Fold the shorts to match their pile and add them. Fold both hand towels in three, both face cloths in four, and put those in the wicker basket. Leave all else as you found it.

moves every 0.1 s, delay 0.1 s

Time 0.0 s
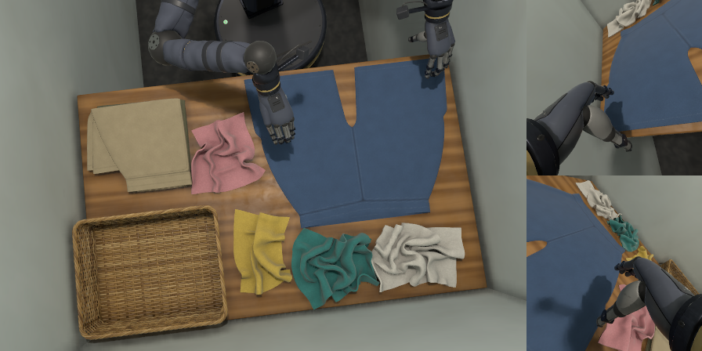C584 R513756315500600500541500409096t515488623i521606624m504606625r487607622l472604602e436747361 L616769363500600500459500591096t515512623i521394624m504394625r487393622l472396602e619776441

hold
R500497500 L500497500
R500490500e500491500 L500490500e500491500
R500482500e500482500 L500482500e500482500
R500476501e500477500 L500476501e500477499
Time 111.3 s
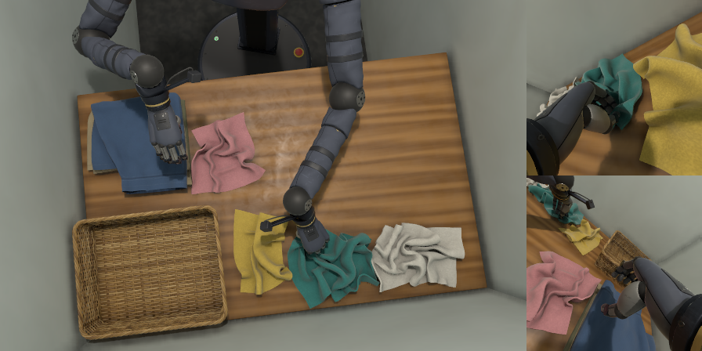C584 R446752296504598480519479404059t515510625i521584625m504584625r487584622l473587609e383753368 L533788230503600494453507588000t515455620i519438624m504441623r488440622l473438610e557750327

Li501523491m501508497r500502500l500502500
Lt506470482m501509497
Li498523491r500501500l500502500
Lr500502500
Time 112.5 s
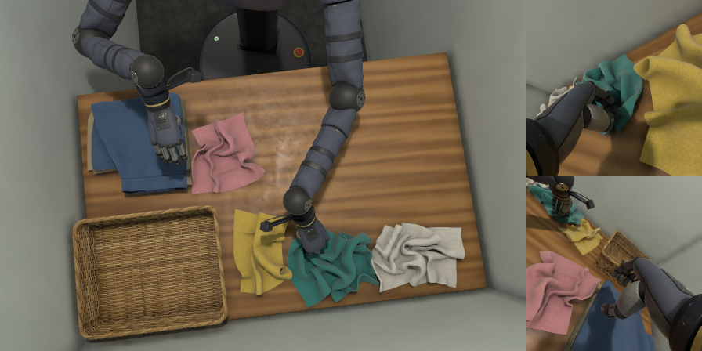C584 R446752296504598480519479404059t515510625i521584625m504584625r487584622l473587609e383753368 L533788230503600493453507588000t512451620i521442625m504440625r488446622l472444610e557750327

Li499523490
L501503501m503514495
L500499501500501500500m502514494l500501500
L501494503499503499500t509469480r500502500
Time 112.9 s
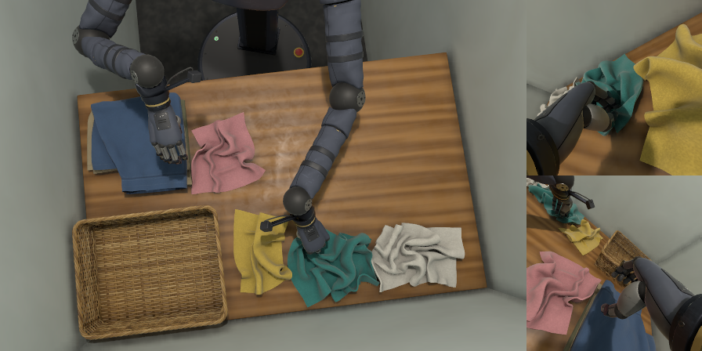C584 R446752296504598480519479404059t515510625i521584625m504584625r487584622l473587609e383753368 L533788230504600493453507588000t512452620i522442625m503440626r487446622l472444610e557750327

L501490508498506499500i498523489m501515493
L501489512498509499500
L501492512499512500500r500501499
L501497510500514500500l500501500e522501508
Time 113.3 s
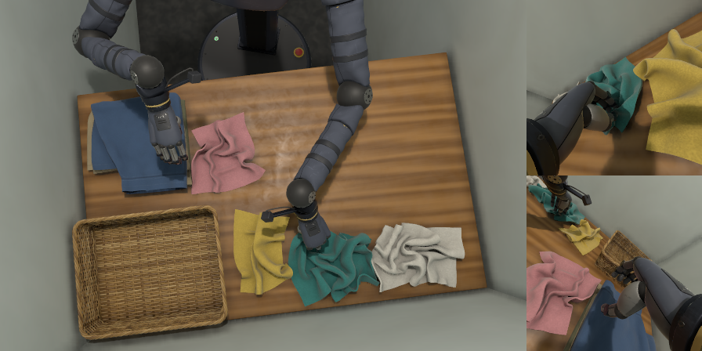C584 R446752296504598480519479404059t515510625i521584625m504584625r487584622l473587609e383753368 L534784233504599490463510592000t511452620i521442625m502440625r487447622l472445610e563752329

L501499510501515500500
L501500512501515500500i499524489
L501500515500515500500
L501500518500515501500
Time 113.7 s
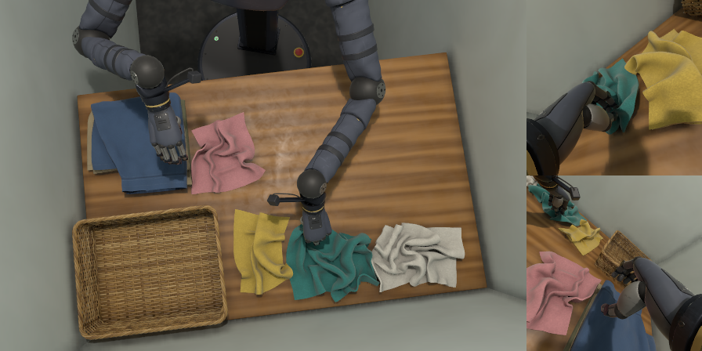C584 R446752296504598480519479404059t515510625i521584625m504584625r487584622l473587609e383753368 L534784238502599490484510598000t511452620i521442625m502441625r487448622l472446610e572753333

L501500520501515501500
L501500521501515500500
L501500522501515500500
L501500524501515500500m503514494
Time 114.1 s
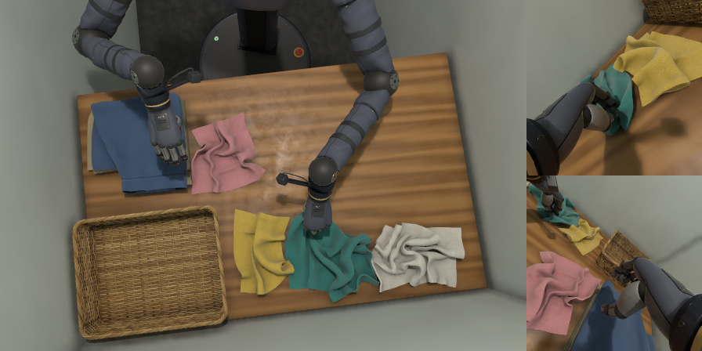C584 R446752296504598480519479404059t515510625i521584625m504584625r487584622l473587609e383753368 L534784247500600490506510599000t512452620i520441625m502441625r487448621l472446610e582754339

L501500524501515501500
L501500524501514501500
L501499524500513500500i499525488
L501500523500513500500
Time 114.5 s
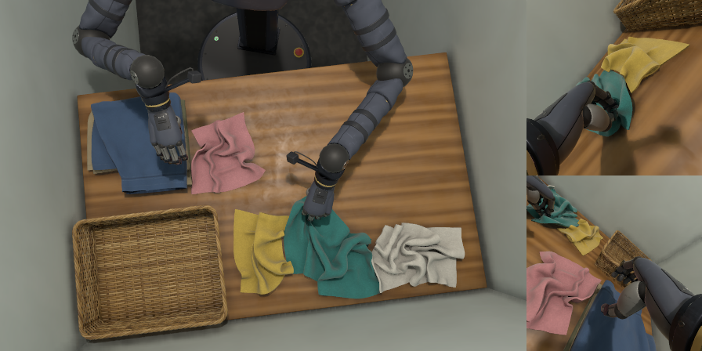C584 R446752296504598480519479404059t515510625i521584625m504584625r487584622l473587609e383753368 L535784257498600491527509596000t512452620i521441626m503441625r487448621l472446610e591753346

L501500519501511500500
L500500514501508501500t508468479
L500500507
L500500502
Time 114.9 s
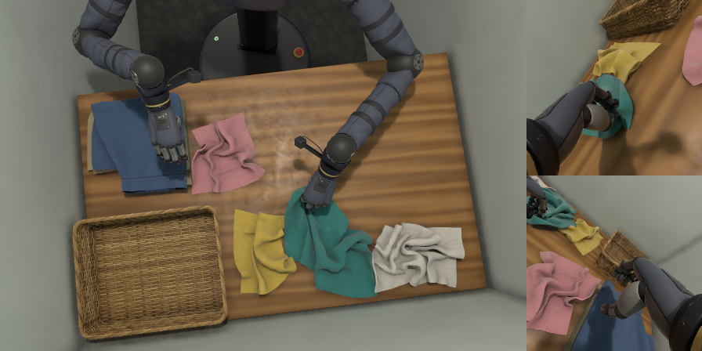C584 R446752296504598480519479404059t515510625i521584625m504584625r487584622l473587609e383753368 L535784265496600492540509591000t513452620i522441626m503441626r487448621l472446610e597751351

hold
hold
B498500504
B492500516
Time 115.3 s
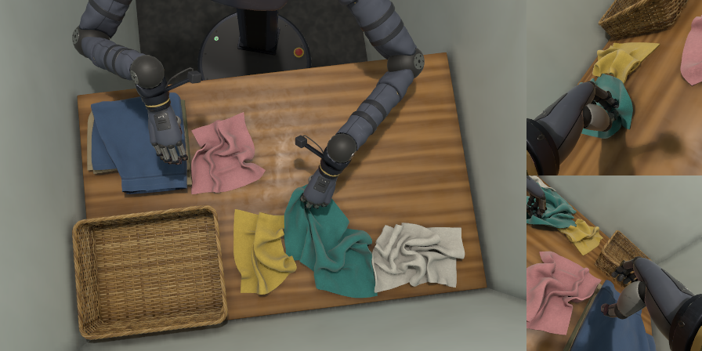C584 R446752296504598480519479404059t515510625i521584625m504584625r487584622l473587609e383753368 L535784265496600492540509591000t513452620i522441626m503441626r487448621l472446610e598751351

B484500533
R502498502 L503499503 B477499549
R503498503 B472498560
L502499502500500500500 B469498565
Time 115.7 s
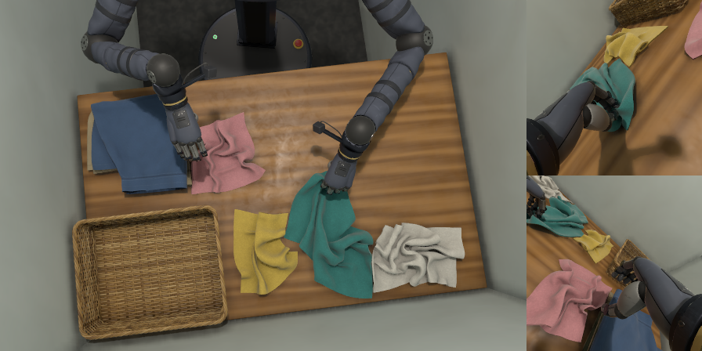C584 R462752299506598480529479407059t515510625i521584625m504584625r487584622l473587609e389753364 L554784278497600492530508595000t513452620i522441626m503441626r487448621l472446610e605751367

R501500500 B468498564
L499499500 B469498561
R499500500 B474499553
R499500500 B481499540
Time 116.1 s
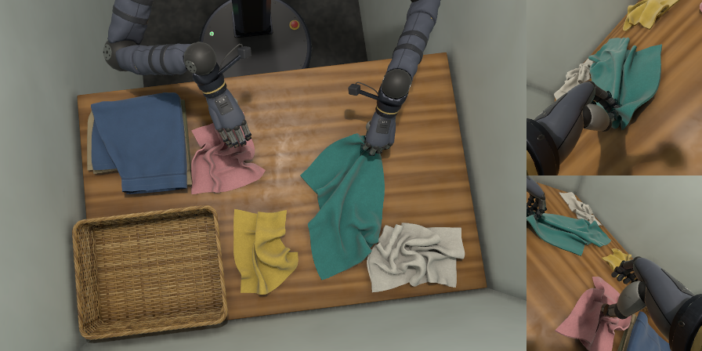C584 R488752309510598482547479414059t515510625i521584625m504584625r487584622l473587609e404753359 L581784307499600492511508599000t513452620i522441626m504441626r487447621l472446610e615751404

L499501498 B488500524
R498502497 L498501497
R497501498
L499500498
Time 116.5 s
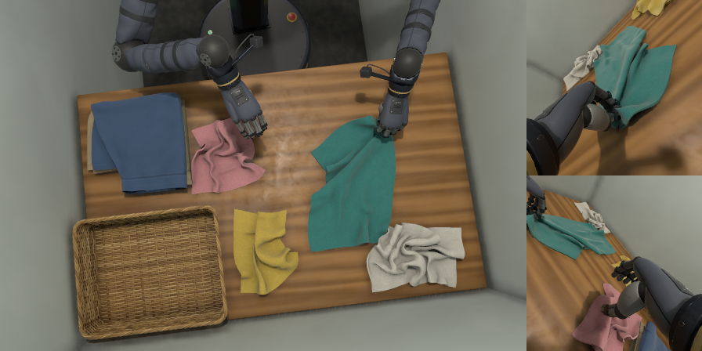C584 R494752313511598482551479417059t515510625i521584625m504584625r487584622l473587609e410753358 L588784316499600491505509599000t513452620i522441626m504441626r487448621l472446610e616751419

hold
L500500501
hold
hold
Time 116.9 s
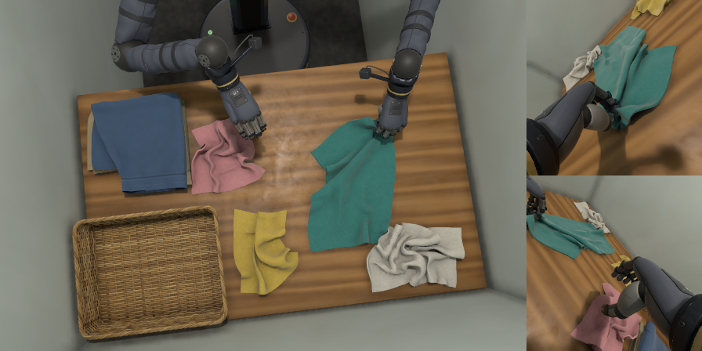C584 R494752313511598482551479417059t515510625i521584625m504584625r487584622l473587609e410753358 L588784316499600492505508600000t513452620i522441626m504441626r487448621l472446610e616751418

hold
R508503498500498500500t500503500i500498500m500499500r500498500l500497500
R518506496501495501500t501513499i499493500m500497500
R528511493501491502500t501506500i500497500m500498500l500498500
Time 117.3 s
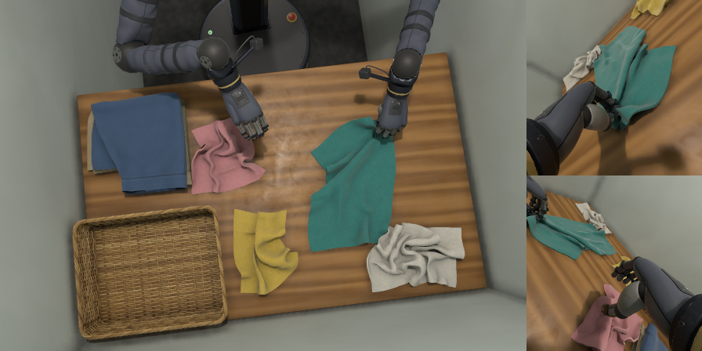C584 R496753312511598483553480418058t515511625i521583625m504584625r487584622l473585609e411753358 L588784316499600492505508600000t513452620i522441626m504441626r487448621l472446610e616751419

R536514491502489502500t501516498i500491499m500494499
R539516490502488502500t500494500i500503500m500499500
R539515490502487502500i500503500m500501500
R539516490502486502500
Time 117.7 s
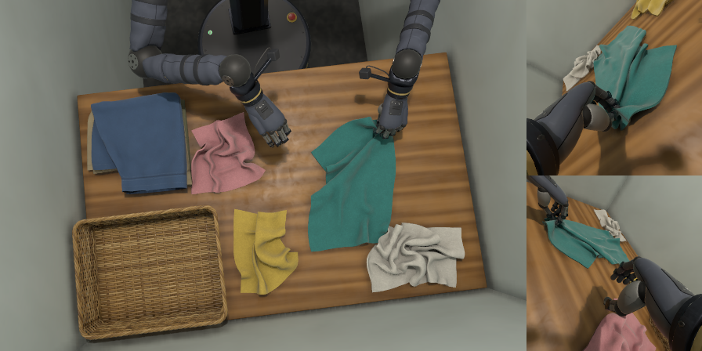C584 R512759309510599488567484427044t516520624i521578625m504580625r487583622l473584609e421753354 L588784316499600492505508600000t513452620i522441626m504441626r487448621l472446610e616751419

R538516489502486502500
R536517489502485502500
R534516490502485501500
R531516490501485501500
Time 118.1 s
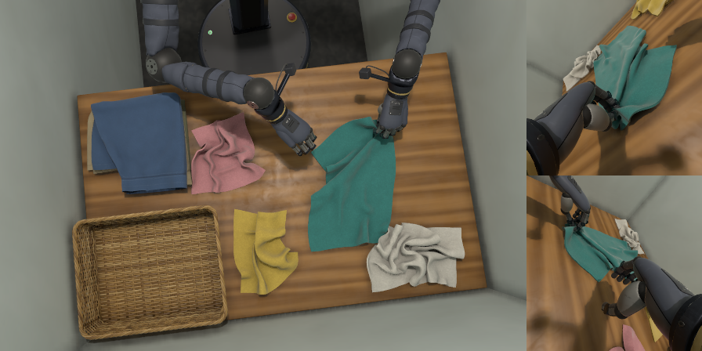C584 R528766304508599494582490443055t515512624i521582625m504582625r487582622l473584609e434751350 L588784316499600492505508600000t513452620i522441626m504441626r487448621l472446610e616751419

R528516490501486502500
R527516490501486502500
R526516490500486501500
R525517489500486501500
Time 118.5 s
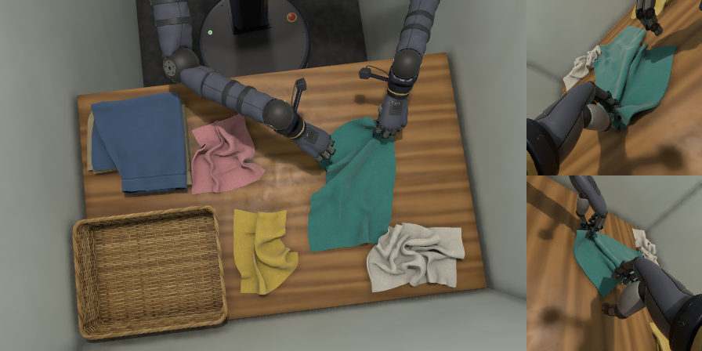C584 R540774300506600498592494462055t515512624i521582625m504582625r487582622l473584609e447747348 L588784316499600492505508600000t513452620i522441626m504441626r487448621l472446610e616751419

R523517490500486501500
R520516492500485502500e532481499
R514515494500486502500e527478498
R507512496500490501500e518485500
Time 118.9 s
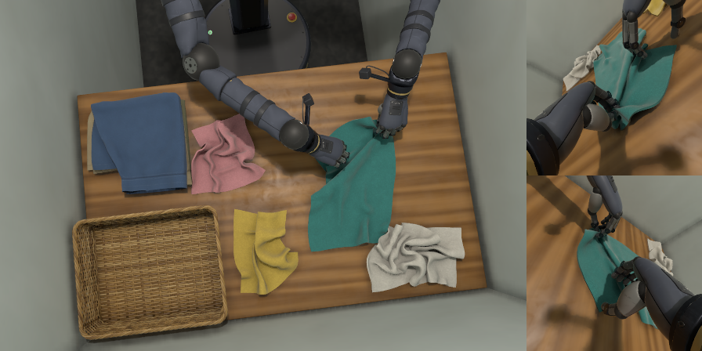C584 R549781296503600499598497483055t515512624i521582625m504582625r487582622l473584609e461741348 L588784316499600492505508600000t513452620i522441626m504441626r487448621l472446610e616751419

R502510498500495500500e509493500
R499509500e502499499
R499508500e499501500
R500508500e500501500
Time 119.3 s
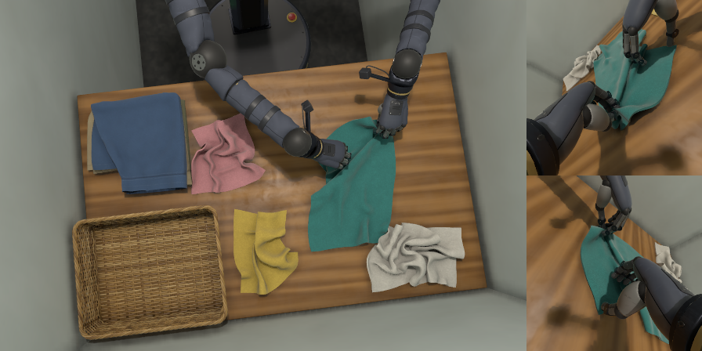C584 R550785296503600500599497490055t515512624i521582625m504582625r487582622l473584609e466736348 L588784316499600492505508600000t513452620i522441626m504441626r487448621l472446610e616751419

R500508500e501500500
R500506500e500499500
R500505500e500498499
hold
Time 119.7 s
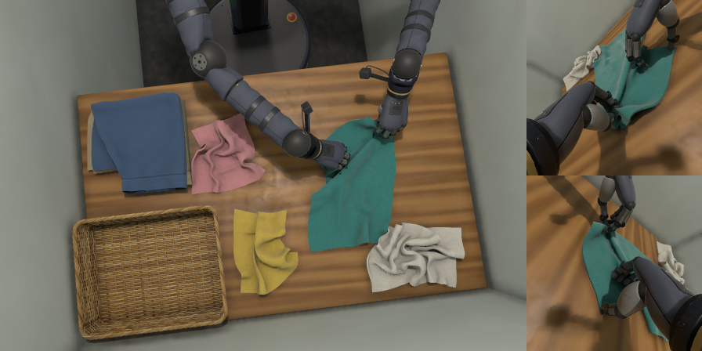C584 R550788296503600500599497490055t515512624i521582625m504582625r487582622l473584609e466736348 L588784316499600492505508600000t513452620i522441626m504441626r487448621l472446610e616751419

hold
hold
Rt500506500i500497500m500499500r500494500l500494500
Rt501519498i500490500m500495500
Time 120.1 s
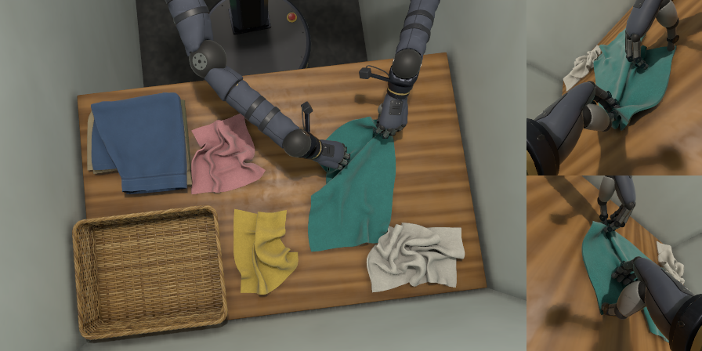C584 R550788295503600500599497490055t515512624i521582625m504582625r487582622l473584609e466736348 L588784316499600492505508600000t513452620i522441626m504441626r487448621l472446610e616751419

R500502500t502535492i499482498m500491499
Rt504545483i499475494m500486497r500495500l500496500e499497498
R501502500t503533486i499479494m500486497r500492500l500493500
Rt501512496i500488497m500489498r500490500l500490500
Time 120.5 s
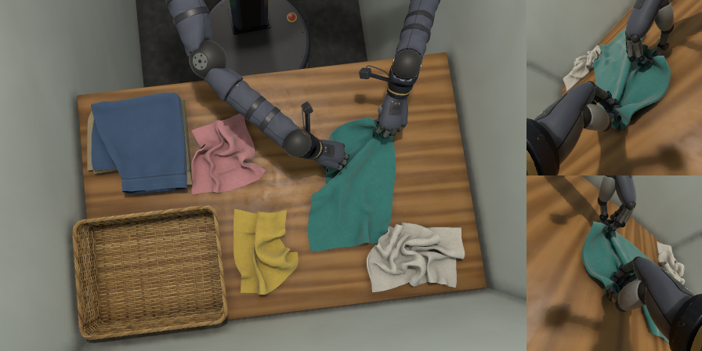C584 R551789295503600500599497490005t517547616i520564623m504571623r487575622l473577609e466735347 L588784316499600492505508600000t513452620i522441626m504441626r487448621l472446610e616751419

R500500500500500499500t500501501i500492499m500495500r500490500l500491500e498496498
R500501500t500498503i500493500m500498501l500494500e497495498
Rt499494504i500496500m500500501r500497500l500498500e499496498
R500501500t498487505i501500500m500501501r500499500l500501500
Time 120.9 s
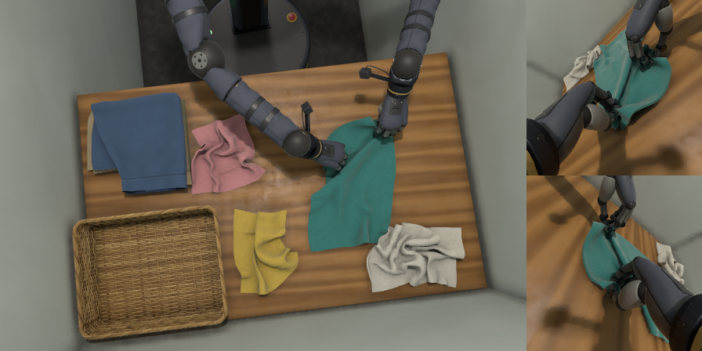C584 R551789295504600499599496490004t517545619i520563625m504565624r487566622l472567609e465734347 L588784316499600492505508600000t513452620i522441626m504441626r487448621l472446610e616751419

R500501500500500499500t498483505i501504501m500502502r500501500l500502500
Rt499488504i501502501m500500502r500499500l500499500e499498498
R500501500t500495502i500502501m500502501r500496500l500496500
Rt501509498i500495499m500499499r500494500l500495500
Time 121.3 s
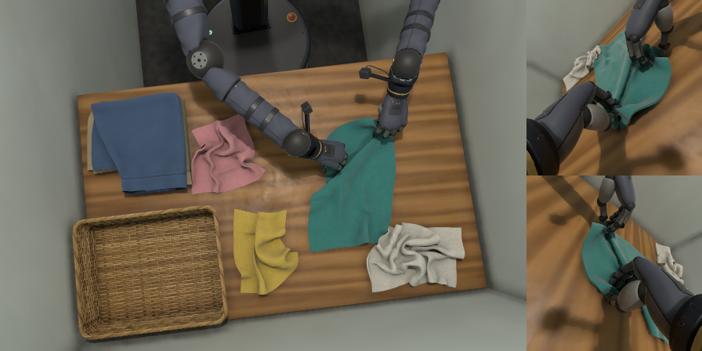C584 R551788295505600499599495490018t515532624i521565625m504565625r487566622l472568609e465733346 L588784316499600492505508600000t513452620i522441626m504441626r487448621l472446610e616751419

R501502500500500499500t502524491i499487495m500494497l500496500e499498499
Rt504536482i499480492m500490496e498497498
R500501499500500499500t505533481i499481492m501490497r500497499l500498500
R500500500500500499500
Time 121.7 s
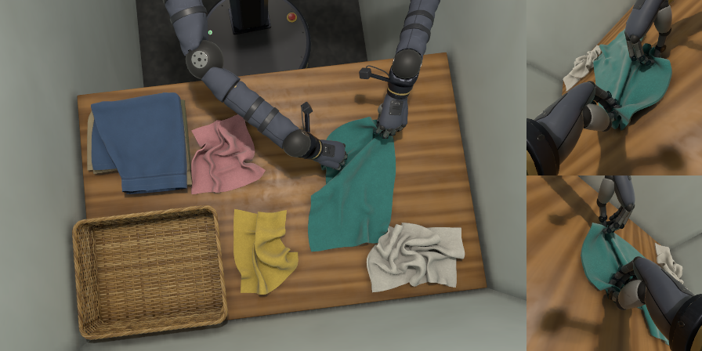C584 R552789295506600499599494490002t516543621i521560623m504561623r487562622l472563609e464732346 L588784316499600492505508600000t513452620i522441626m504441626r487448621l472446610e616751419

Ri499481492l500498500e499497499
Rt505531481i499479492m500491497r500497500l500498500
Rt505532481l500498500
Ri499478491l500498500
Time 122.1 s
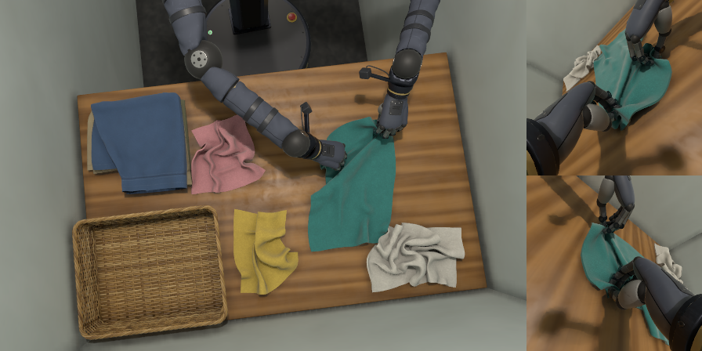C584 R552789295507600499599493490002t516544621i521560624m505560624r487560622l472560609e464731345 L588784316499600492505508600000t513452620i522441626m504441626r487448621l472446610e616751419

Rt505533480i498477490m500490496r501497500l500498500
Rm500489496r501497500l500498500
R500501500
Rt506533479i500476490r500497500
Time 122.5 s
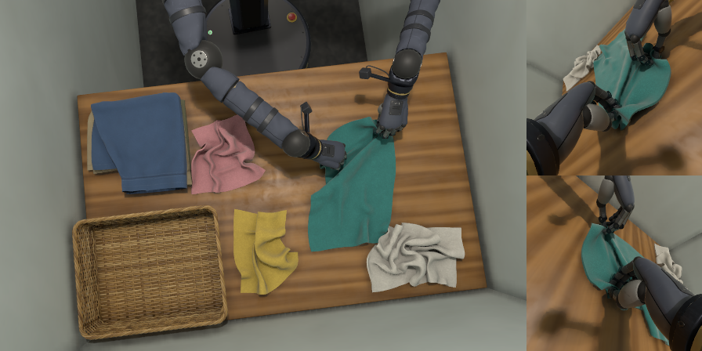C584 R552788295507600499599493490001t515544621i519560625m504559624r488558622l472558609e464731345 L588784316499600492505508600000t513452620i522441626m504441626r487448621l472446610e616751419

Rt506534479
Rl500499500
Ri499476490r500498499
Ri499475489
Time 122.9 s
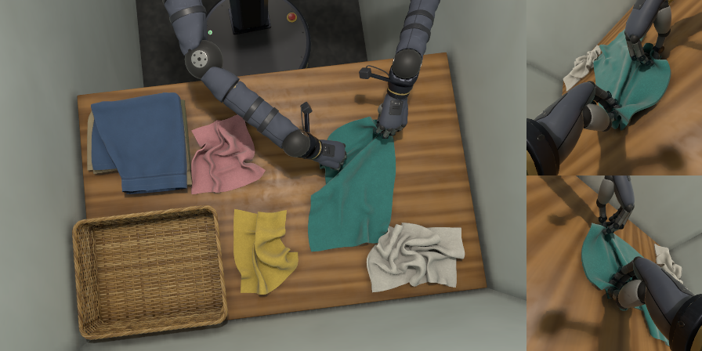C584 R552788295507600499599493490001t516544622i521560625m504559624r487557622l472557609e464731345 L588784316499600492505508600000t513452620i522441626m504441626r487448621l472446610e616751419

Rm501489495
Rt504535478r500498499l500499500
hold
R499500500
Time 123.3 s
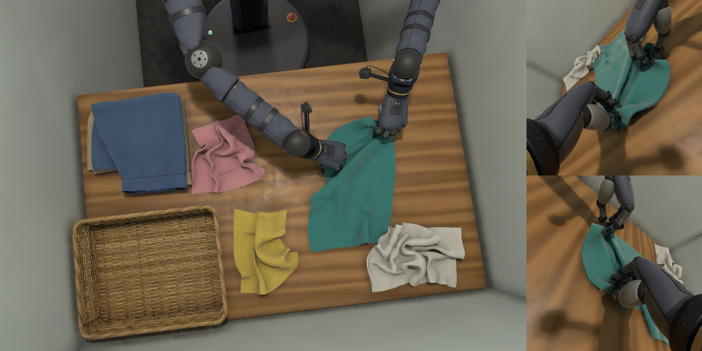C584 R552789295507600499599493490001t516543622i521560625m504559624r487556622l472556609e464731345 L588784316499600492505508600000t513452620i522441626m504441626r487448621l472446610e616751419

R497497502500503500500 L499498500500502500500
R495494505500506500500 L498496500500504500500
R492489510500509499500e470489489 L497494500500506500500
R490486515500511499500e465485489 L496492501500507500500
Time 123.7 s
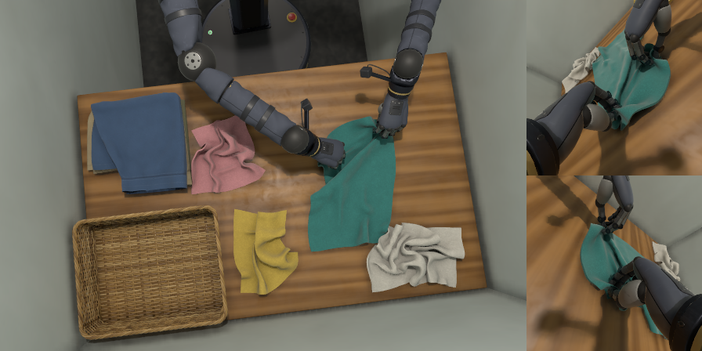C584 R551787297507600499598493484001t516543622i521560625m504559624r487555621l472556609e460731344 L588783316499600492509508599000t513452620i522441626m504441626r487448621l472446610e617750419

R489486518500512500500 L496492503500508500500
R490488520501513500500 L495494504500509500500
R490490520501513499500 L496496505500509500500
R489492521500513499500 L496497506500509500500
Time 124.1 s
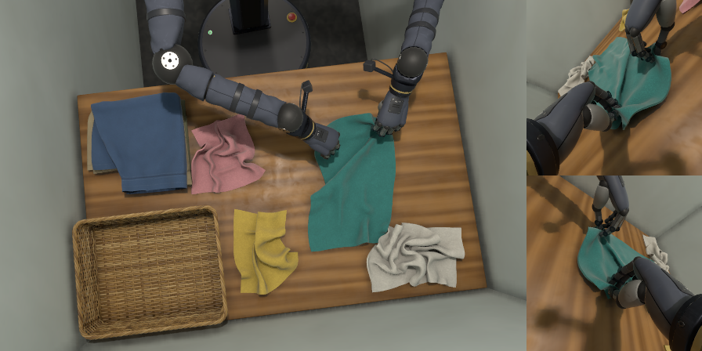C584 R546781305507600497594492467001t515543622i521560625m504559624r487555621l472556609e447724340 L586780317498600492522508597000t513452620i522441626m504441626r487448621l472446610e618748418

R489495522500513500500 L496497507500509500500
R490497523501512500500 L496498509500509500500
R491500523501510500500e489499500 L495500511501508500500
R492501522501508501500e492499500 L495502514501507500500
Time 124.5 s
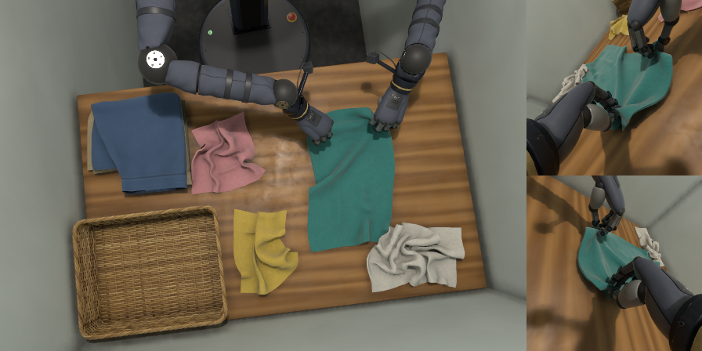C584 R542779314508600495586491451001t515543622i521560625m504559624r487555621l472556609e438721339 L584779320498600492534508594000t513452620i522441626m504441626r487448621l472446610e619747420

R491501522501507501500e495500500 L494503517501507500500
R492502523501507501500 L494503519501507500500
R492503523501507501500 L494503521501506500500
R493504522501506501500 L494504523501506500500
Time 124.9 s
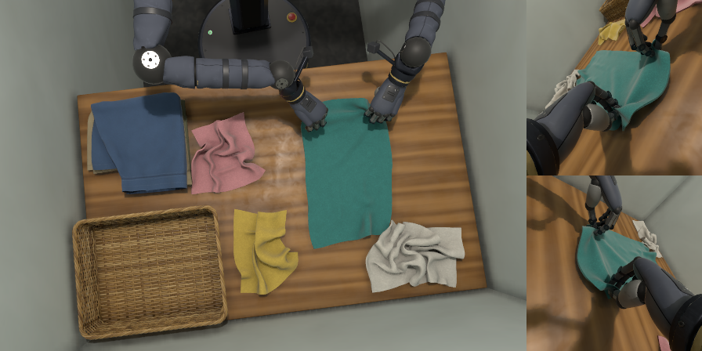C584 R538780324506600496581492441001t514543622i521560625m504560624r487555621l472556609e435721339 L582781328497600494544507590000t513452620i522441626m504441626r487448621l472446610e621745425

R493505521501506501500 L494504523501506500500
R494506521501505501500 L494505522501506500500
R495505517501504501500 L495505518501505500500
R496504512500503501500 L497503513501503500500
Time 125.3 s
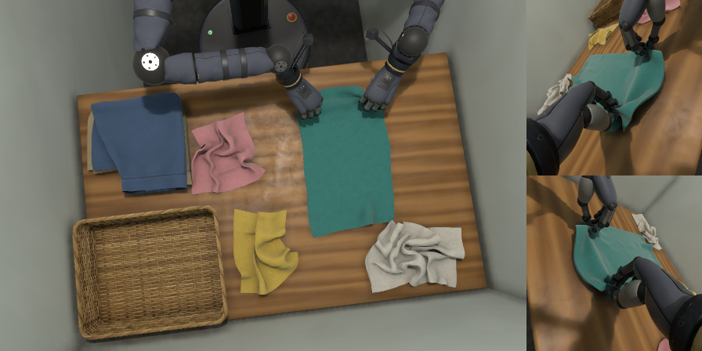C584 R535782333505600496576494435001t514543622i521559625m504560624r487555621l472556609e434725340 L579783337497600495551506586000t513452620i522441626m504441626r487448621l472446610e624742432

R498502506 L498501507
hold
R500500500
hold
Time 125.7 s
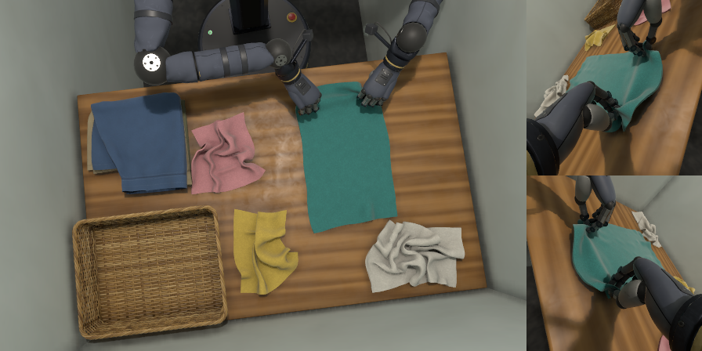C584 R534783335504600496574494433001t514543622i521559625m504560624r487555621l472556609e434726340 L578783340497600495552506585000t513452620i522441626m504441626r487448621l472446610e625741434

hold
hold
L500500500e496508500
Le491519501
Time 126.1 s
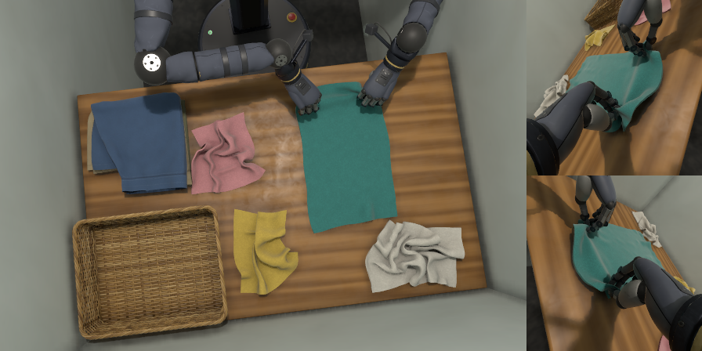C584 R534783335504600496574494433001t514543622i521559625m504560624r487555621l472556609e434726340 L578783340497600496552505585000t513452620i522441626m504441626r487448621l472446610e625741434

Le487525501
Lm501514493e485526500
Le483527499
Le482526498
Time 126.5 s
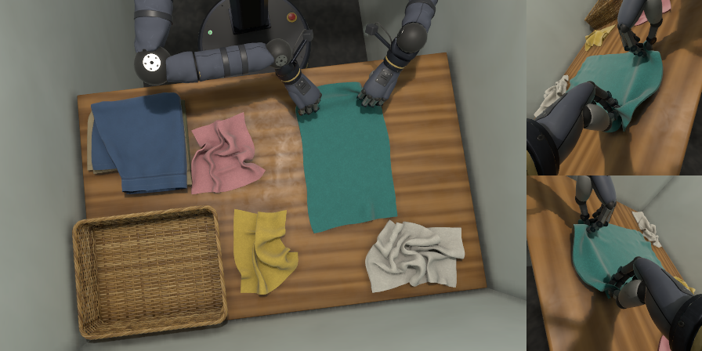C584 R534783335504600496574494433001t514543622i521559625m504560624r487555621l472556609e434726340 L578783340497600495552506585000t513451620i522441626m503441626r487448621l472446610e620750435

hold
hold
L501500500500500499500
hold
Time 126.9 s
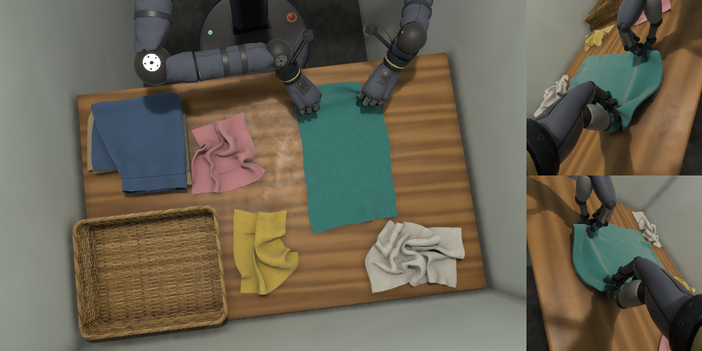C584 R534783335504600496574494433001t514543622i521559625m504560624r487555621l472556609e434726340 L578783340497600496552505585000t513451620i522441626m503441626r487448621l472446610e616757435

hold
hold
hold
R499502500 L500502501
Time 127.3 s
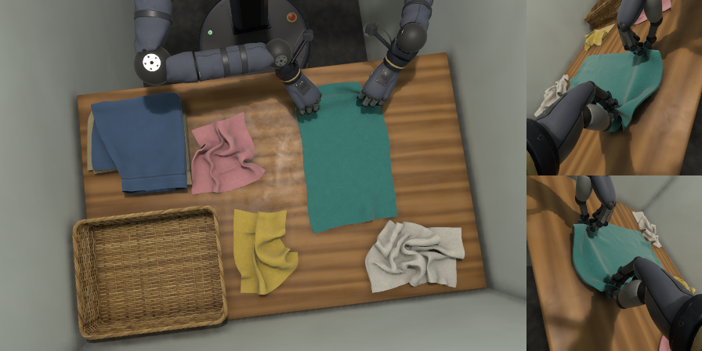C584 R534783335504600496574494433001t514543622i521559625m504560624r487555621l472556609e434726340 L579783340497600496552505585000t513451620i522441626m503441626r487448621l472446610e616757435

R499505501501500501500 L500504501
R499508501 L500507501501501499500
R499509501501500501500 L501509501
R499508501 L501508501501500500500
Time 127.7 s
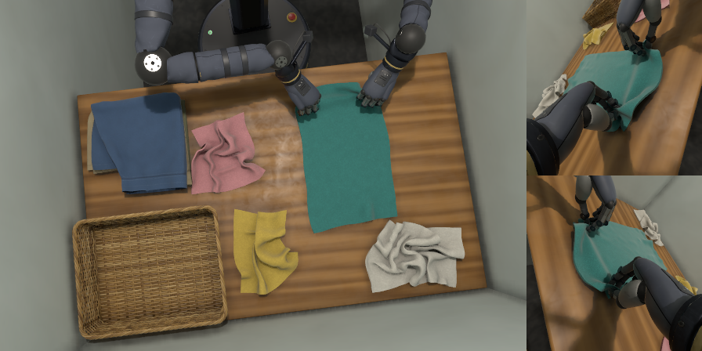C584 R534786335503600497575496433001t514543622i521559625m504560624r487555621l472556609e434727340 L579786340498600496553504585000t513451620i522441626m503441626r487448621l472446610e615757435

R499506501t507535479m501488495 L500506502t508469480
R499504501t505525487i499482493m501492497r500502500l500503500 L500504501t506479488i498519492m502510495r500498500l500497500
Rt502504498i500494498m500498499r500506501l500507500 L500502501t503500499i498506497m501502498r500492500l500492500
Rt501489502i500503500m500503500r500509500l500508500 Lt502516503i499497499m501496499r500491500l500489500
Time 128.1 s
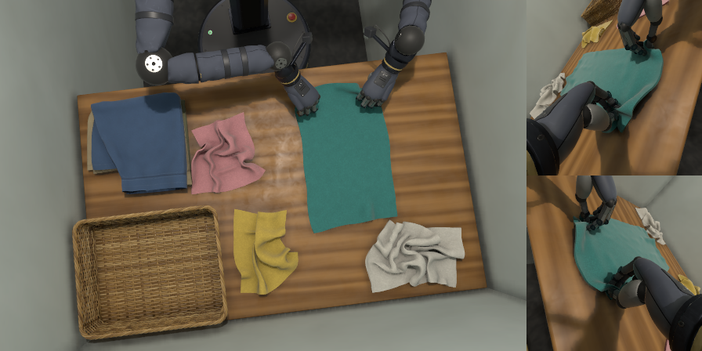C584 R534788336503600497575496433002t514543622i520560625m505560625r487556621l472557609e435729341 L579788340498600497553504585000t513452621i523441626m503441626r487447621l472445610e615758436

Rt501486502i501504500m499504500l500508500 Lt502519504i498495500m501495500r500490500
Rt501486502i500505500 Lt502520504i499496500m501495500l500495500
Rm500502501 Lt501510502m500497500
Ri500501500 Lm500499500
